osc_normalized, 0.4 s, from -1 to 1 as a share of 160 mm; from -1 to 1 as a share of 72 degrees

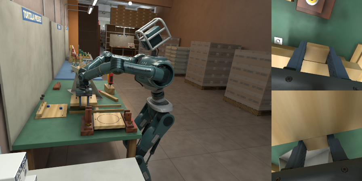R 545 -188 894, -1 -24 -97, 100 0 -1, 40. L 544 38 894, 0 -1 -100, 100 0 0, 40. Base. Camera 563 1265 1387, -30 -91 -29, -95 29 8

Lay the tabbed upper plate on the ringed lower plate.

[-0.039, 0.062, 0.428, 0.000, 0.000, 0.000, 0.44, -0.038, 0.065, 0.428, 0.000, 0.000, 0.000, 0.44, 0.000, 0.000, 0.000]
